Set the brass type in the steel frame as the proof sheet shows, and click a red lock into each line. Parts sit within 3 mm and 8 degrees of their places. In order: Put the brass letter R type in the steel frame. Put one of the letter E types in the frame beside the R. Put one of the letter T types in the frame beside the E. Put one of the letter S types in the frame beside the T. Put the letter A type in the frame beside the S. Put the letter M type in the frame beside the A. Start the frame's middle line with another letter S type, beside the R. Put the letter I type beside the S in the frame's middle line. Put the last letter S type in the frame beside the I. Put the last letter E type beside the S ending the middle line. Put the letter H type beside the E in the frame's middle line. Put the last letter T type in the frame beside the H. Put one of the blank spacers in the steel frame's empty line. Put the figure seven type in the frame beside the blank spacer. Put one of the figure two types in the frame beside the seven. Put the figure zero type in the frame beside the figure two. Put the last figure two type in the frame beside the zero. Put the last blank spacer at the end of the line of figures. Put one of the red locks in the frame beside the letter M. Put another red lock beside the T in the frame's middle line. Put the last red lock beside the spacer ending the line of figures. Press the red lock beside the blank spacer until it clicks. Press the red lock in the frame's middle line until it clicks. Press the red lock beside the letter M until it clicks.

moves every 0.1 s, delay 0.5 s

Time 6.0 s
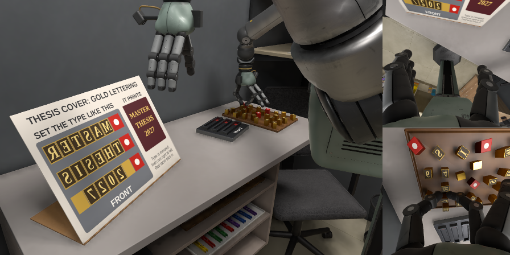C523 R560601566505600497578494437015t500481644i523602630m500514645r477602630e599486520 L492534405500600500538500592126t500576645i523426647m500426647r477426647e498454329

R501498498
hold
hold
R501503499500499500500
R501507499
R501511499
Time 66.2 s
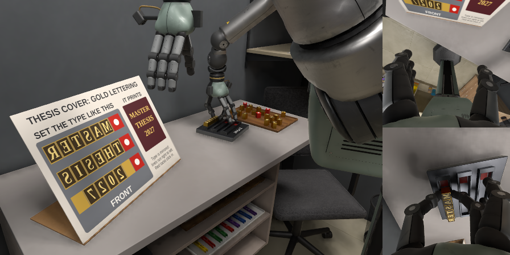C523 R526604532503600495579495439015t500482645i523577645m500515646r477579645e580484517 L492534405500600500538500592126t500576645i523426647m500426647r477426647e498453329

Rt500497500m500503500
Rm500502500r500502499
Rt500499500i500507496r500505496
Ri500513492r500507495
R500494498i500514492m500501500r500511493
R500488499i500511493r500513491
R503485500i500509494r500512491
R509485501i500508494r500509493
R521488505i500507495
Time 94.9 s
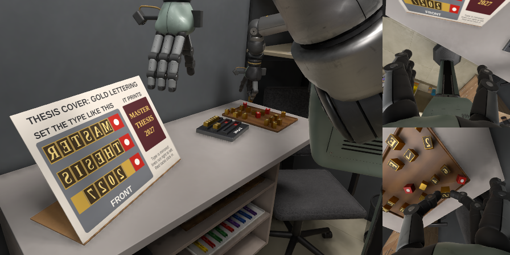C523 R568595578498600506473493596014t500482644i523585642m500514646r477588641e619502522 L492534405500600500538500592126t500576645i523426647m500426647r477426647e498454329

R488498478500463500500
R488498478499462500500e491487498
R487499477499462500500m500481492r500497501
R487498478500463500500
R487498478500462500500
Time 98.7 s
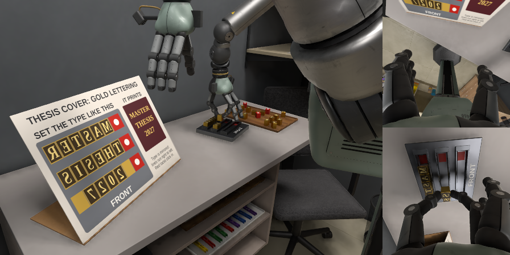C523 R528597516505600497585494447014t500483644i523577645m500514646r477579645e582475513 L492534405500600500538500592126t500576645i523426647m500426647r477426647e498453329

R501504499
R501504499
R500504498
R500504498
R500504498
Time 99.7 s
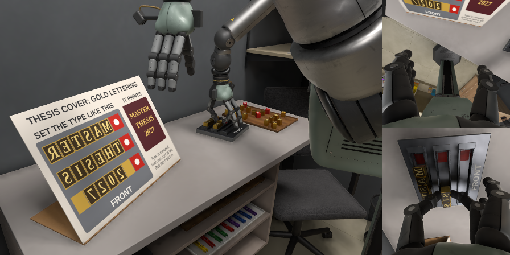C523 R528603516504600497585495447014t500483644i523577645m500514646r477579645e580479514 L492534405500600500538500592126t500576645i523426647m500426647r477426647e498453329

Rt500511496m500484494r500499500
Rt500504498m500494498
Rt500499500m500501500r500501500
Rr500501500
Rt500499500
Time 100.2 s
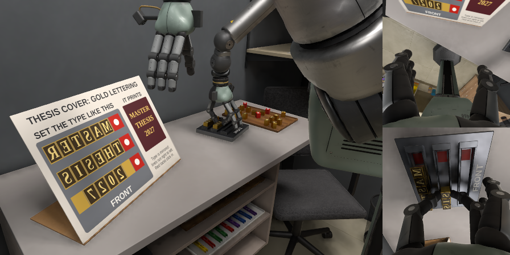C523 R528604516504600497585496447014t500483644i523577645m500514646r477579645e580479515 L492534405500600500538500592126t500576645i523426647m500426647r477426647e498453329

Rm500501500
Rt500498500m500502500
Rt500498500
R500499499
Ri500505498m500502500r500504498
Ri500515492m500502500r500513492
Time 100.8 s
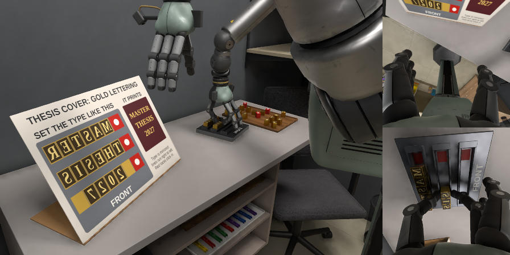C523 R528604515504600497585496447018t500480644i523577645m500516646r477579645e580479515 L492534405500600500538500592126t500576645i523426647m500426647r477426647e498453329

R501494499m500502500r500514492
R501488499
R502485501i500508494m500501500r500508495
R504485505500501500500i500509494m500501500r500508494
R509489516500503500500i500509494r500508494
R516493527500505499500i500506495r500506495
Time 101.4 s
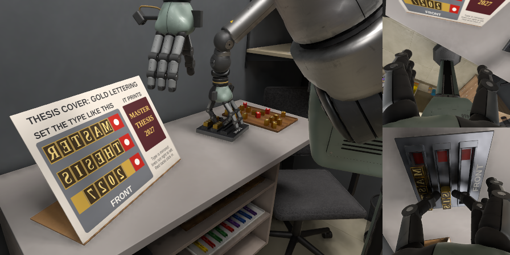C523 R528603516504600497585496447023t500478644i523588640m500519646r477588639e580479514 L492534405500600500538500592126t500576645i523426647m500426647r477426647e498453329

R520496534500507499500i500503497r500504497
R521498537500507500500i500503497
R522500538500507500500i500502498r500503497
R522501537501507499500r500502498
R521504536501507499500i500503498r500502498
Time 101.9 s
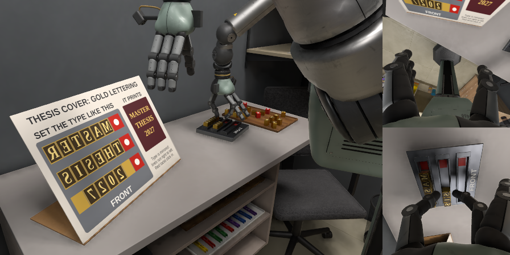C523 R532597523504600497583495444024t500478644i523600631m500520646r477601631e587477514 L492534405500600500538500592126t500576645i523426647m500426647r477426647e498453329

R520507535500507499500i500503498
R517508529501506500500i500504496r500503497
R513508521501504500500
R508505511501502500500i500503497
R503502503
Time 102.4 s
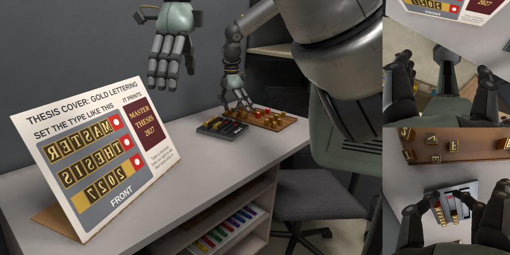C523 R543598543504600496574494433024t500478644i523598633m500520646r477601631e594480517 L492534405500600500538500592126t500576645i523426647m500426647r477426647e498453329

R501500500i500504496
R501499499500501500500i500504496
hold
R500499499500500500500
hold
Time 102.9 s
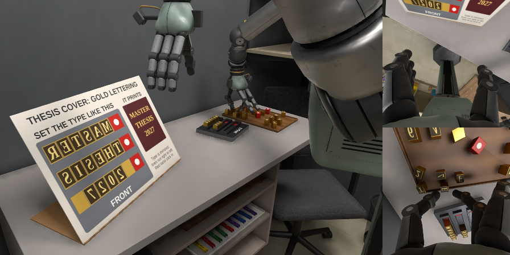C523 R549602554504600496570494428024t500478644i523599632m500520646r477601631e595484519 L492534405500600500538500592126t500576645i523426647m500426647r477426647e498453329

hold
hold
R501501499
R500505500500499500500
R500508500
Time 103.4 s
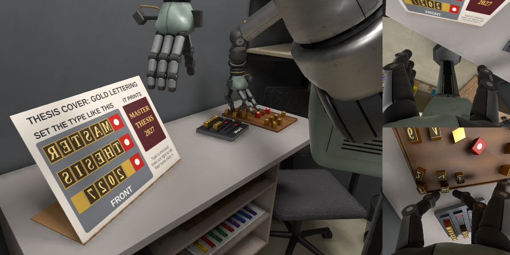C523 R549603554504600496569494428024t500478644i523599632m500520646r477601631e595485519 L492534405500600500538500592126t500576645i523426647m500426647r477426647e498453329

R501509499
R501508499
R501505498
hold
hold
hold
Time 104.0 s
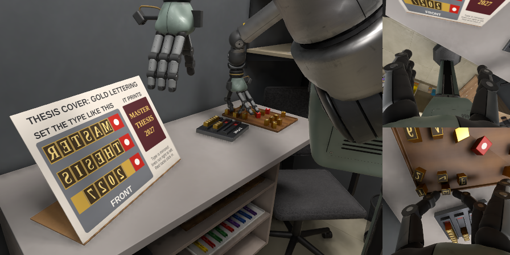C523 R549606554504600495570494429024t500478644i523599632m500520646r477601631e594487520 L492534405500600500538500592126t500576645i523426647m500426647r477426647e498453329

Rt500502500i500503497m500497500r500502498
Rt500504500m500495500
hold
Rt500504500m500495500
Rt500504500m500495500
Rt500504499i500503497m500492497r500502498
Rt500509496i500501500m500484493r500499501
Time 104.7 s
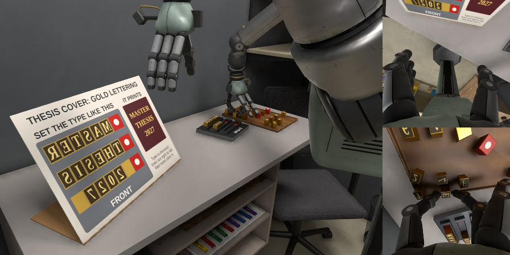C523 R549608554504600495570494429022t500479644i523599632m500519646r477600631e594487520 L492534405500600500538500592126t500576645i523426647m500426647r477426647e498453329

Rt500513494i500497502m500478489r500496503
R501494499i500495504r500494505
R501486499t500514494i500494505m500479490r500493505
R499479497501499500500i500493505r500493505
R498474493
R493474484500497500500t500514495r500495503
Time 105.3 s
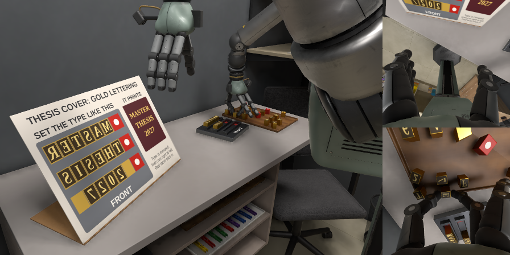C523 R549608554504600495570494429014t500482645i523598633m500514646r477598633e594487520 L492534405500600500538500592126t500576645i523426647m500426647r477426647e498453329

R486479472500494500500i500496502r500496503
R480486462500493500500i500496503r500496502
R477492456500492500500i500495503
R477497454499491500500r500499500
R478500456499491500500i500501499r500497501
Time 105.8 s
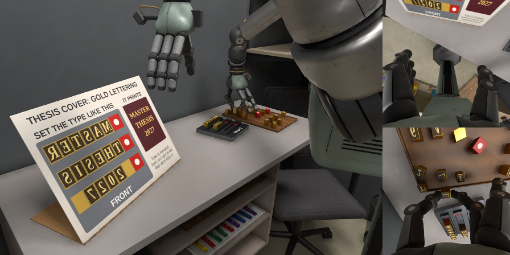C523 R548599552504600496571495429013t500483644i523589640m500514646r477590639e596481517 L492534405500600500538500592126t500576645i523426647m500426647r477426647e498453329

R481503462500493500500i500500499r500496502
R486504470500495500500i500499500r500495502
R491503479499496500500i500497502r500495502
R496502490i500495502
R499501496
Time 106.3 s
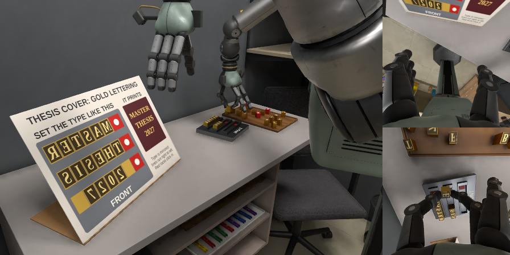C523 R536594531505600497581494441013t500483644i523583643m500514646r477585642e590476514 L492534405500600500538500592126t500576645i523426647m500426647r477426647e498453329

Ri500498501
Ri500498501
hold
hold
hold
